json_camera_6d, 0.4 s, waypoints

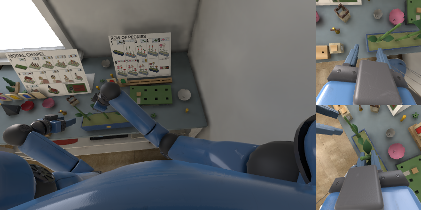R -306 10 693, -56 28 78, 25 -85 47, 19. L -464 79 689, 10 -11 99, 99 14 -8, 55. Base. Camera 817, 0 -49 -87
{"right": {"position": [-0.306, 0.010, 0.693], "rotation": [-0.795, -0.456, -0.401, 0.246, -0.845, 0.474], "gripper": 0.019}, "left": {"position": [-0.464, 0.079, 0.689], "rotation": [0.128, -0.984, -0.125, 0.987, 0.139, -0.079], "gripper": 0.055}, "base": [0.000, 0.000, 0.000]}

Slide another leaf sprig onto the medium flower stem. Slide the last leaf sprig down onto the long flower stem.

{"right": {"position": [-0.306, 0.027, 0.722], "rotation": [-0.795, -0.456, -0.401, 0.247, -0.845, 0.474], "gripper": 0.000}, "left": {"position": [-0.464, 0.079, 0.689], "rotation": [0.128, -0.984, -0.125, 0.987, 0.139, -0.081], "gripper": 0.055}, "base": [0.000, 0.000, 0.000]}
